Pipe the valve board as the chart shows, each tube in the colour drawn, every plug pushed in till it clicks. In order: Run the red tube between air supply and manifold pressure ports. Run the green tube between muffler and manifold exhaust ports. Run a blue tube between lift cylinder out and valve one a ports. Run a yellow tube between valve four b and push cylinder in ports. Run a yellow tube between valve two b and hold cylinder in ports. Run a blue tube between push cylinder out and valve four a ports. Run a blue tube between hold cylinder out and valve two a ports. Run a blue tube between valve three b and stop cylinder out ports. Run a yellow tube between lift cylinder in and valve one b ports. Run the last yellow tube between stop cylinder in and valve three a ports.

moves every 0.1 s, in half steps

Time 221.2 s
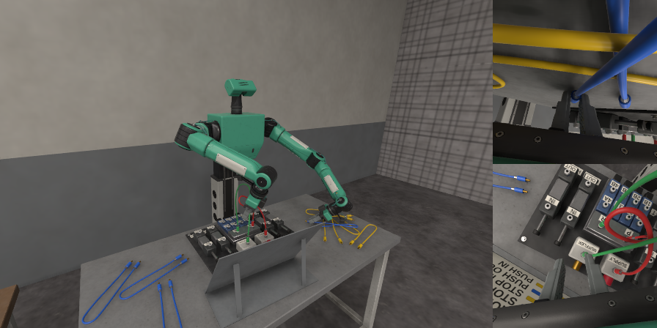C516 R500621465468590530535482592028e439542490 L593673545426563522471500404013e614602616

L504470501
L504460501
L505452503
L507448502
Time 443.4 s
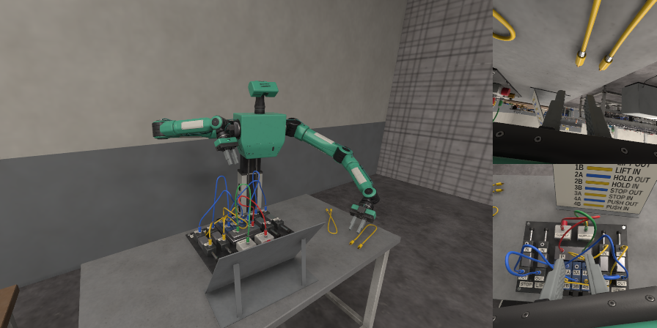C516 R485579515536583458430494429028e381548575 L634659496445563446570500429028e657591613

hold
R501498502
hold
L499510504
L499530504
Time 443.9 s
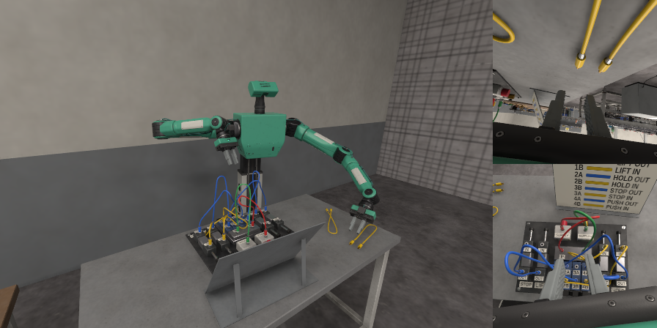C516 R485579515536583458429494429028e381548575 L634661497445563446570500428028e657592613

L499546503
L499552503
L501548502
L501540502e469522480
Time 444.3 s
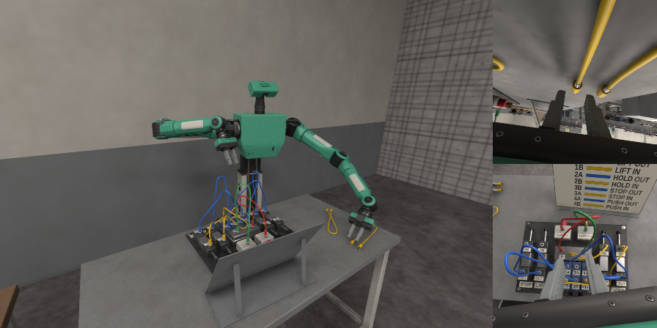C516 R485580515535583458429494429028e381548575 L634672496444563446570500428028e651598611

L499526503e476512482
hold
hold
hold
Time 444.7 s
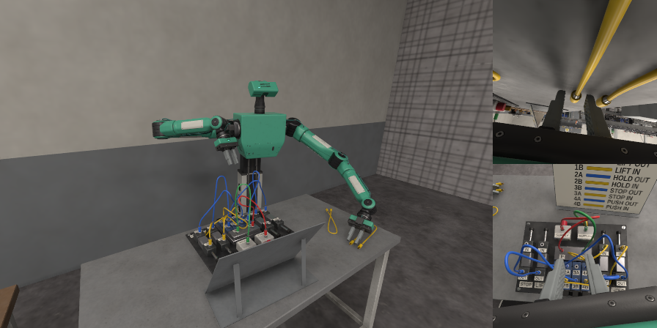C516 R485579515536583458429494429028e381547575 L634674496445563446570500429028e649600609

L501498502498500501472
hold
L499498503500500500500
hold
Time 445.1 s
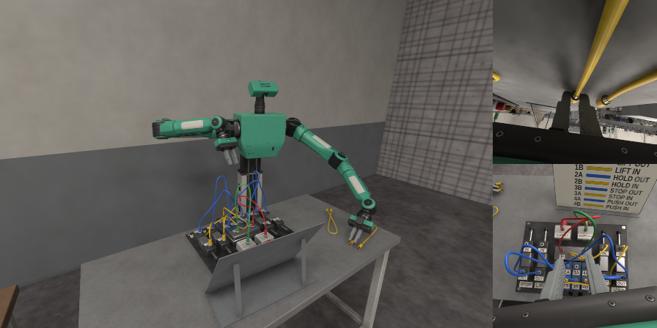C516 R485580515536583458429494429028e381547575 L634674496444563446570500428013e649600609

L499492503
L499482503
L500468500
L497458499
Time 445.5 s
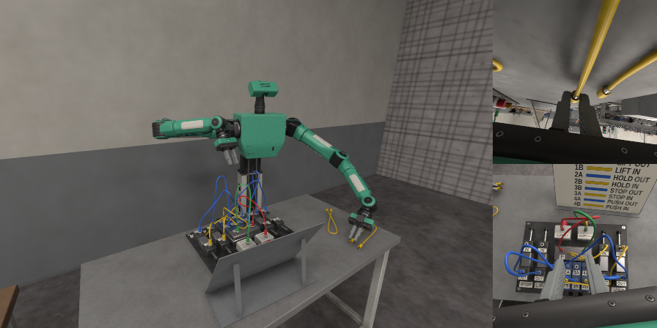C516 R485580515536583458429494429028e381547575 L634670496445563445570500429013e651598610

L497450497
L496446495
L493438492
L491430486e513458488
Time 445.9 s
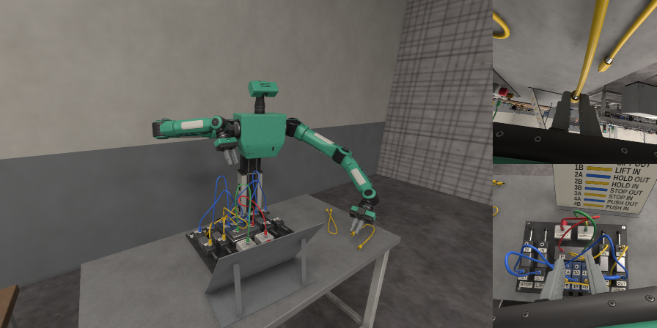C516 R485580515536583458429494429028e381547575 L633658494445563445570500429013e655592611

L488420483502502499500
L487410479
L483404474501502497500
L480402471
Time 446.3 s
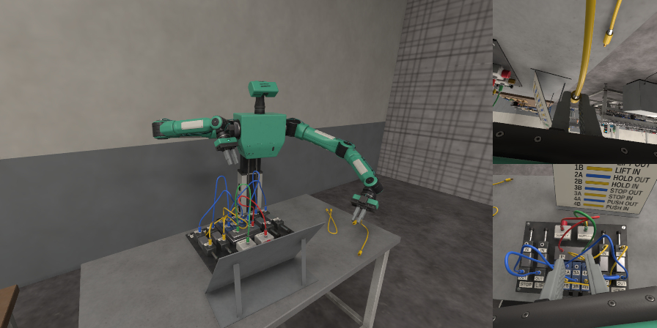C516 R485579515536583458429494429028e381548575 L630639488445564447569500428013e658581608

L480400469501502497500
L479400467501502497500e483444459
L477404465501502497500
L477412467501502497500
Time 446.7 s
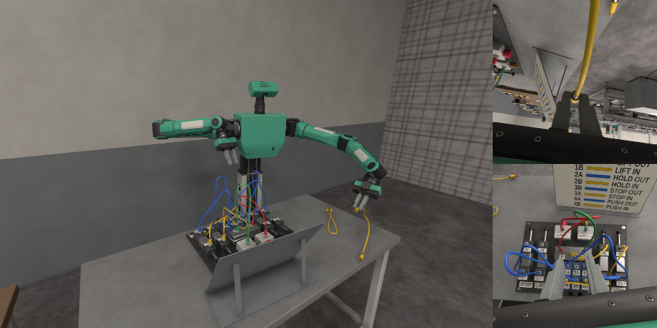C516 R485580515536583458429494429028e381548575 L625619480445565448568500427013e655569602

L480420471503502497500
L481424472503504497500
L480428475
L480430477501502497500
